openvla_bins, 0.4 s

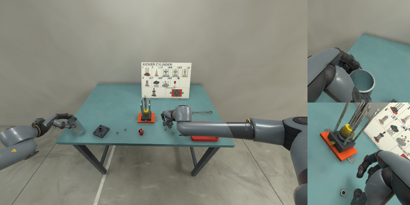R 83 133 703, -1 74 67, -33 -63 70, 12, tips 17 27 107, 26 66 109, 6 43 74, -13 40 67. L -477 116 644, 59 27 76, 55 56 -62, 49, tips 17 -14 124, 26 -79 125, 6 -79 125, -14 -43 56. Base. Head 0 42. Camera 633, 0 -74 -67

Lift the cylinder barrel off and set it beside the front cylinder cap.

128 128 128 128 128 128 31 128 128 128 128 128 128 128 128 128 128 128 128 128 134 133 128 128 128 91 128 128 128 128 128 128 128 128 128 128 128 128 128 128 128 128 128
